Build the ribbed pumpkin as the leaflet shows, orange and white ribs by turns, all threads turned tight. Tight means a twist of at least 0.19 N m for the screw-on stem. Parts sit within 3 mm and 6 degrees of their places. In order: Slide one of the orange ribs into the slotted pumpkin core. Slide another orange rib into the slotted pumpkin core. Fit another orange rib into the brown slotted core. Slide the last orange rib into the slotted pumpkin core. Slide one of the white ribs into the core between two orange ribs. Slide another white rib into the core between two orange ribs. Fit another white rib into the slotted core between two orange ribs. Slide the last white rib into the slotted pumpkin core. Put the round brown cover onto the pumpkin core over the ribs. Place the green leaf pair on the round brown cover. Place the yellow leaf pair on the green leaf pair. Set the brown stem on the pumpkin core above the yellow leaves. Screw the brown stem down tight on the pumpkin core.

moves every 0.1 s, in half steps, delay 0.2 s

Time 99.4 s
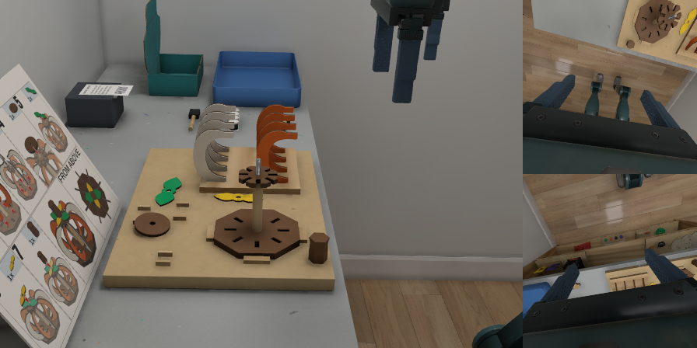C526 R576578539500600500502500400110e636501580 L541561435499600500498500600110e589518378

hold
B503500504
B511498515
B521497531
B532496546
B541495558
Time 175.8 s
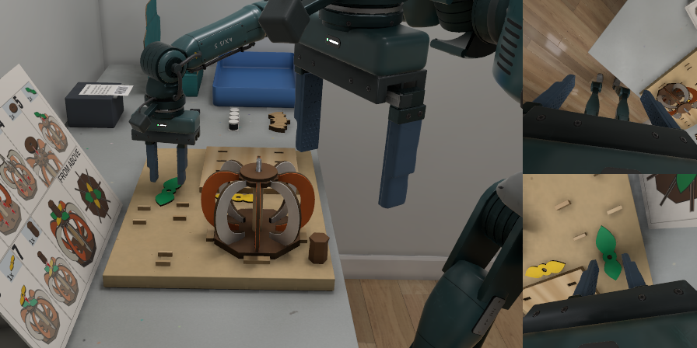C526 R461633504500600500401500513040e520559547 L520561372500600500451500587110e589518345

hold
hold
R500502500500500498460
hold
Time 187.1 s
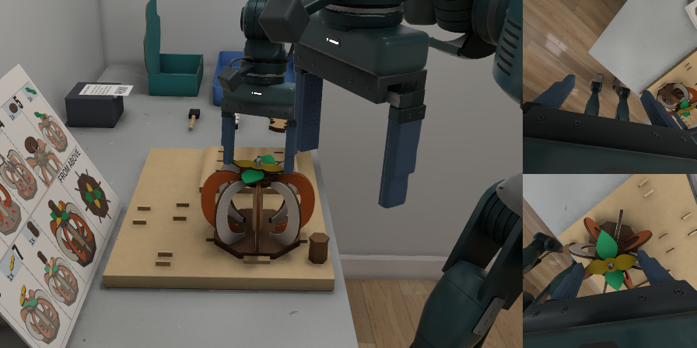C526 R501606466497599484406502535088e520554549 L520561372500600500451500587110e589519345

hold
hold
R502494500
R502482502
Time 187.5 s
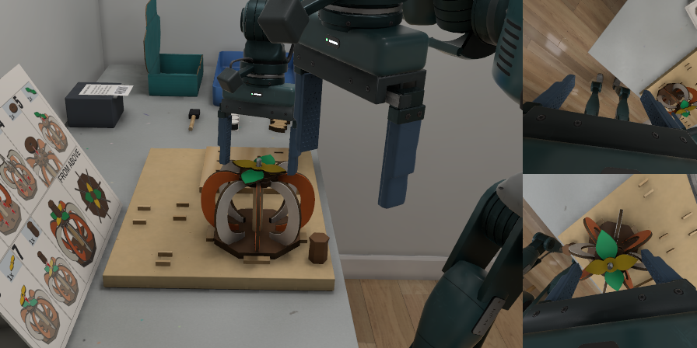C526 R501607467497599484406502535100e520554549 L519562372500600500451500587110e589519345

R513468495504490499500
R531460481510476498500
R551466462518464498500
R568482446524454499500
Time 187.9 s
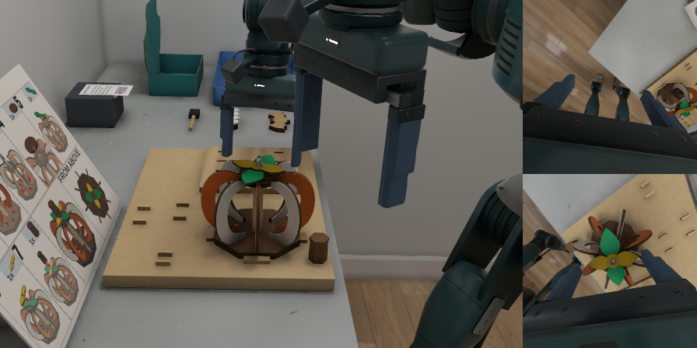C526 R504601465499599487404502527100e518554546 L520561372500600500451500587110e589519345

R575508440526446498460
R571534443527444500460e454516385
R561560454528444504460e464508395
R548582467526444508460e478516402
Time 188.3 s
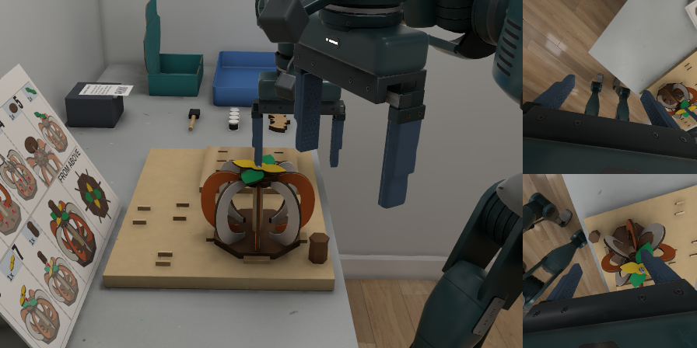C526 R517600455501600502400501496093e510556531 L520562372500600500451500587110e589519345

R534592480523448509466e491530422
R521592491518456508500
R512576497512468506500
R506552501505484503500
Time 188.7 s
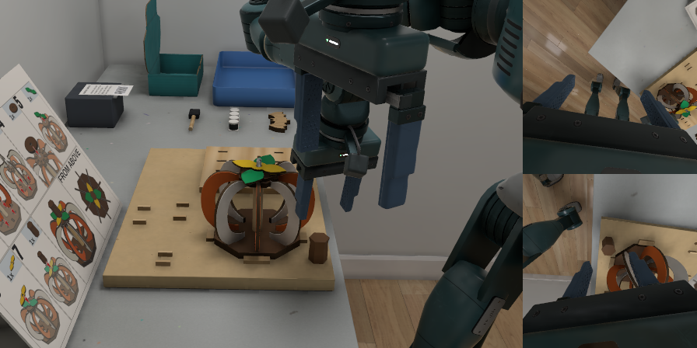C526 R526617448491598519409500459057e504560510 L520562372500600500451500587110e589519345

R502528502
R500510502500500500500
R500502500
hold
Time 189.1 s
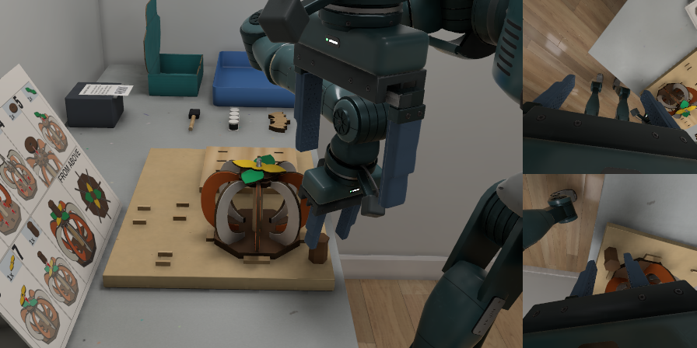C526 R527627448487597522414500449046e505566506 L520561372500600500451500587110e589519345

hold
R495518505
R492536508
R492540510
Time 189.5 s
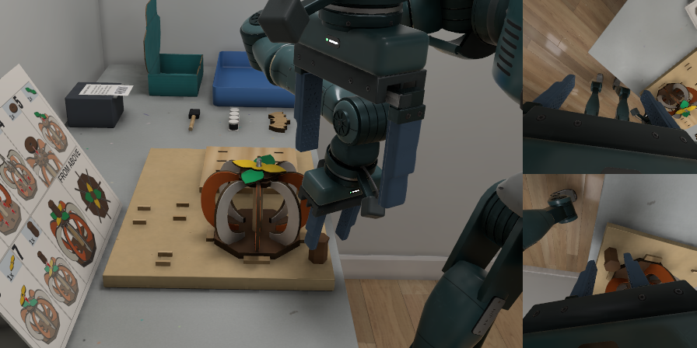C526 R527627448487597522414500449046e505566506 L520561372500600500451500587110e589519345

R495530507
R497516503
R498506500500498500460
R500500500500498500460
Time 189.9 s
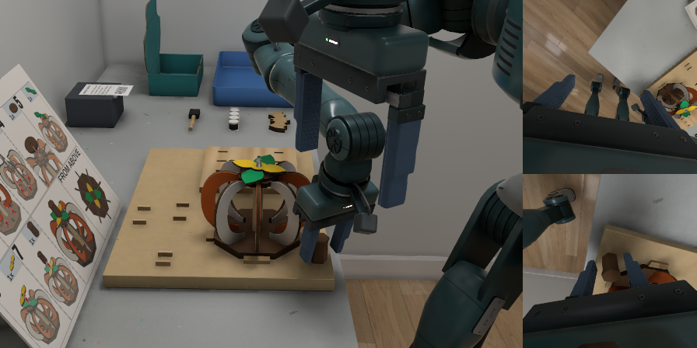C526 R526634450487597522414500449046e506568508 L519561372500600500451500587110e589519345

R500500500500500500460
R500500500500500500467
hold
hold
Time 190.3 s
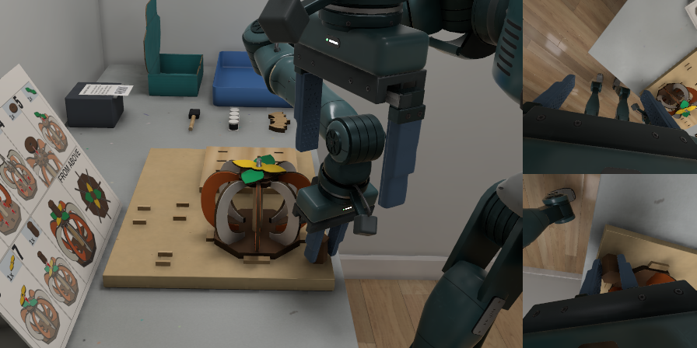C526 R526635450487597522414500449026e506568508 L520561372500600500451500587110e589519345

R500498500
R502490498
R503478495500498500500
R503458495500486500500
R499436496500468500500
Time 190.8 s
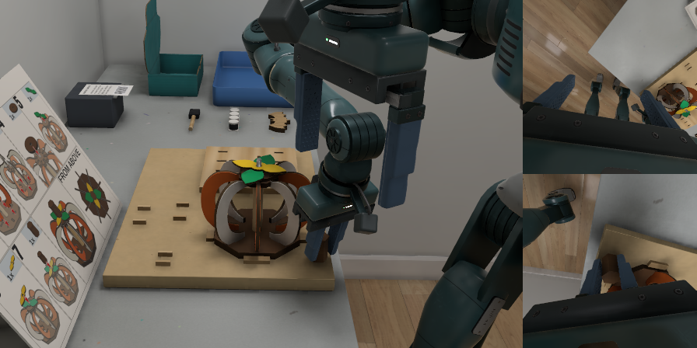C526 R526633450487597522414500448026e506568508 L519562372500600500451500587110e589519345

R490410502500442500500
R481390508500420500500
R468386521500406500500
R454394535500402500500e513418595
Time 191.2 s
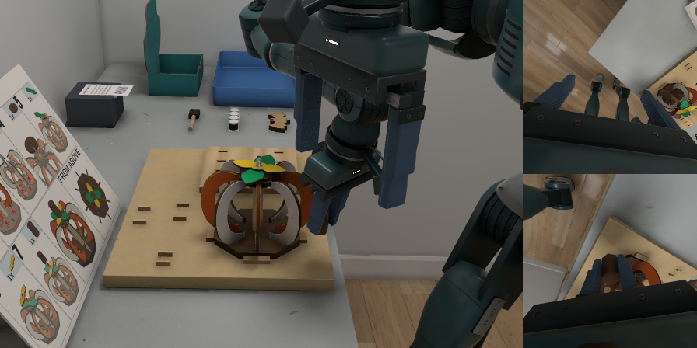C526 R525618450481597517434500425026e504561509 L519562372500600500451500587110e589519345

R439418548500406500500e531432620
R430442554500412500500e552458630
R431472556500426502500
R434496554500444502500
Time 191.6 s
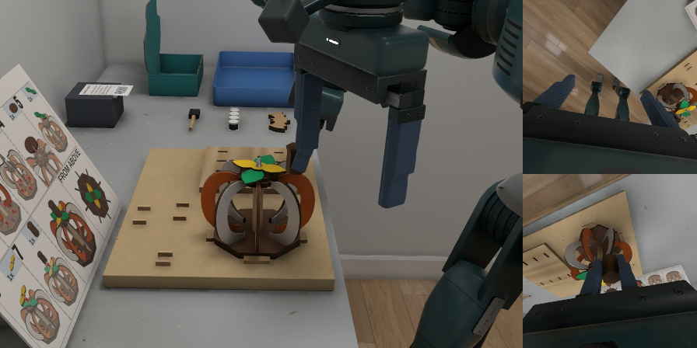C526 R514598458475597501495499400026e507545527 L520562372500600500451500587110e589519345

R453512539502468502500
R476516520
R491514504500496500500
hold
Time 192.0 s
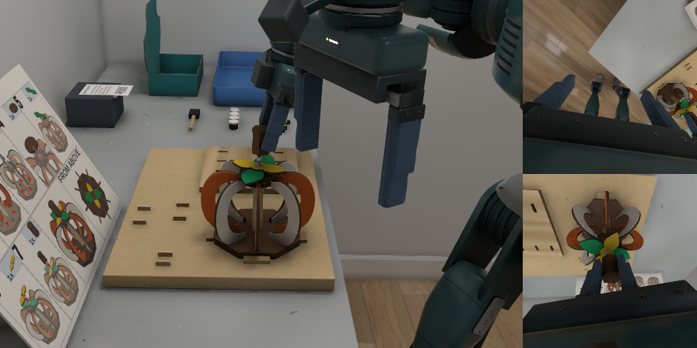C526 R503597467475597492529500404026e518544547 L520561372500600500451500587110e589519345

R500502500500500500500
hold
hold
R502500500
R502500502
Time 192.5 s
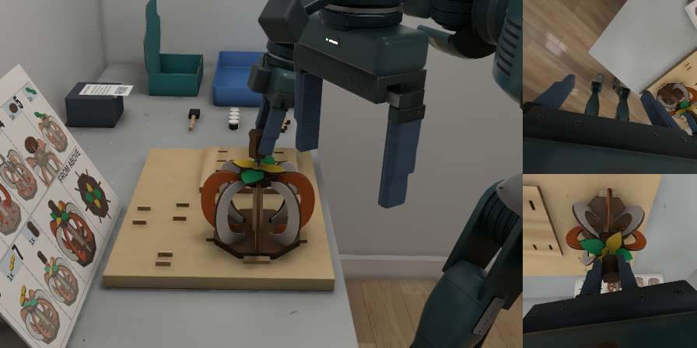C526 R502599468475597492530500404026e519545548 L520561372500600500451500587110e589519345

R502502502
R500506502
R500510500
R500512500
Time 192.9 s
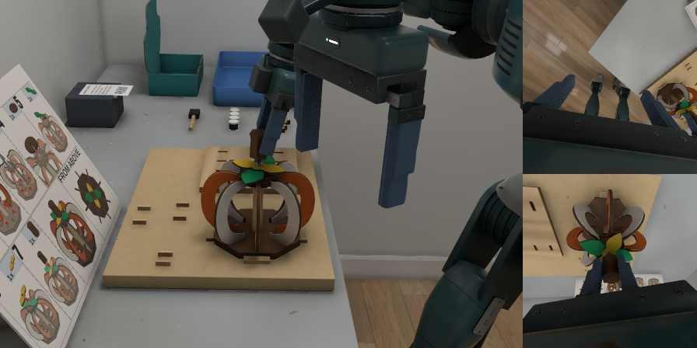C526 R502599468475597492530500404026e519545548 L520561372500600500451500587110e589519345

R500512500
R500512500500502500500
R500510500500528500500
R500504498502564500500
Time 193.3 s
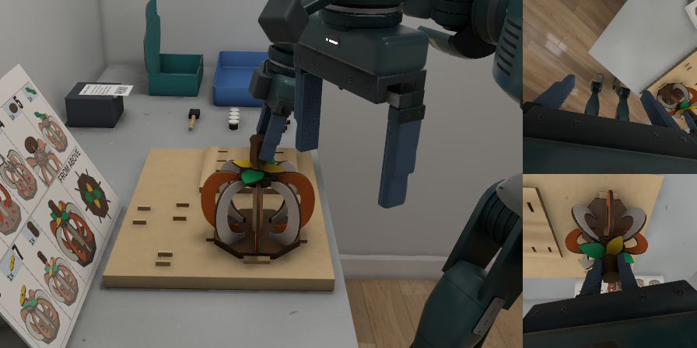C526 R502602468475597492529500404026e519546548 L520561372500600500451500587110e589519345

R500504498502590500500
R500504498500598500500
R498504498500598500500e471498451
R498504498500596500500
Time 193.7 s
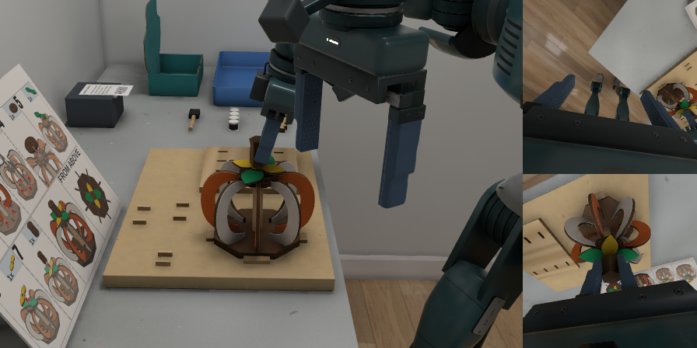C526 R502602467474597504483500401026e515547542 L520562372500600500451500587110e589519345

R498504498500570500500
R498504500500534500500
hold
hold
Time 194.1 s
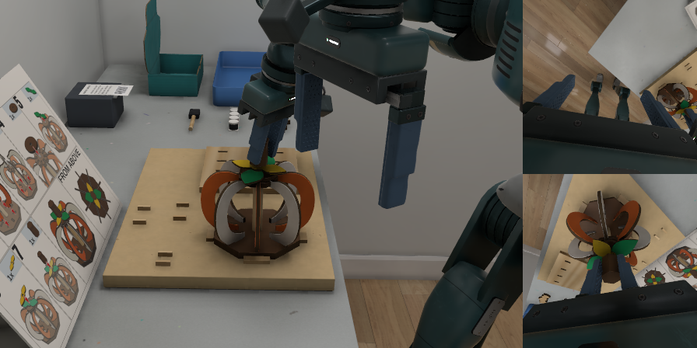C526 R502602467480596517433500426026e510547533 L520561372500600500451500587110e589519345

R498504502500500500516
hold
R500502500
hold
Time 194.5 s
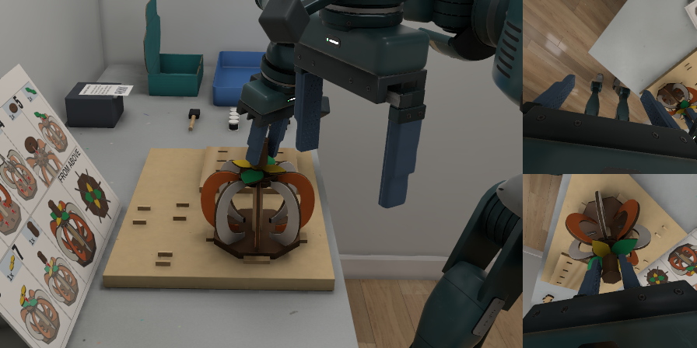C526 R502602467480596518432500426035e510547533 L520562372500600500451500587110e589519345

hold
R498498500496498493500
R497498503489496486500
R497498503481488478500
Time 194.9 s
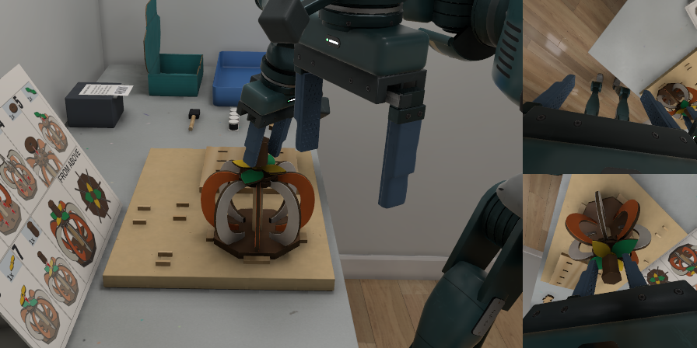C526 R502602467481597517432500426042e510547533 L520561372500600500451500587110e589519345

R497496503477476472500
R497496503482452475500
R498498502491426486500
R500500500499406494500
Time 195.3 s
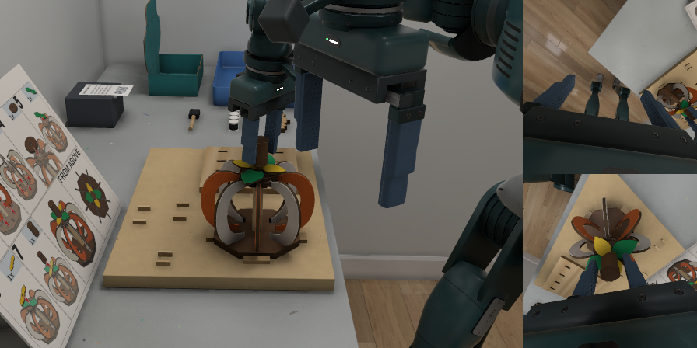C526 R501602467496600503442500418042e513547540 L520561372500600500451500587110e589519345

R500500500500398498500
R500500500500410500500e500494500
R500500500500432500460
R500500500500458502460
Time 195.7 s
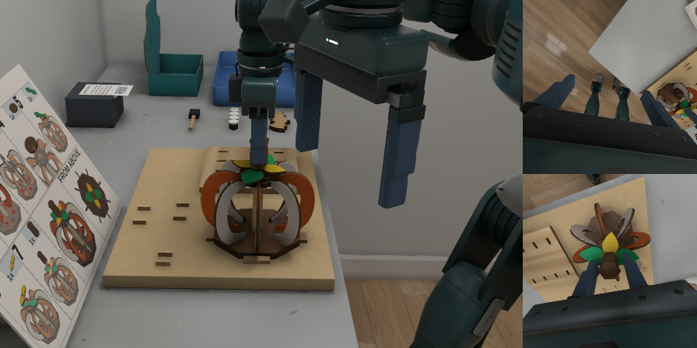C526 R501602467500600500505500400042e515548542 L519562372500600500451500587110e589519345

R500502500500482500460
hold
hold
R500500500500518500500
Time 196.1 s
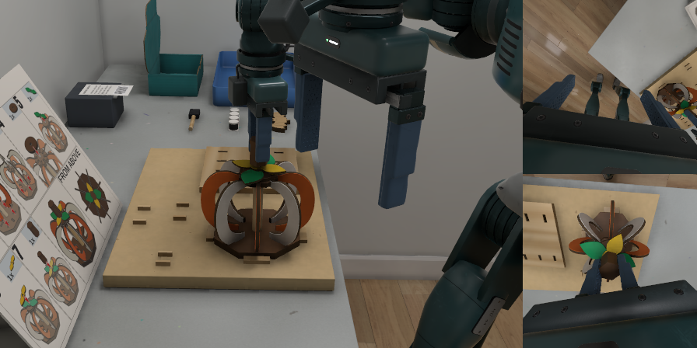C526 R501602468500600500530500405026e515547542 L520562372500600500451500587110e589519345

R500500500500540500500
R500500500500570500500
R500500500500596500500
R500500500500612500500
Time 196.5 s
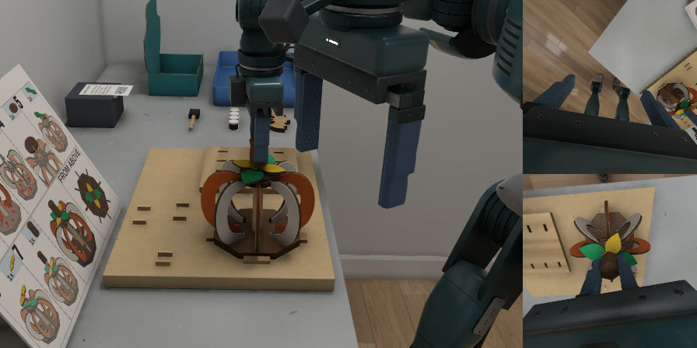C526 R501602467500600500511500401026e515547542 L520562372500600500451500587110e589519345

R500500500500616500500e500498502
R500500500500616500500
R500500500500616500500
R500500500500616500500
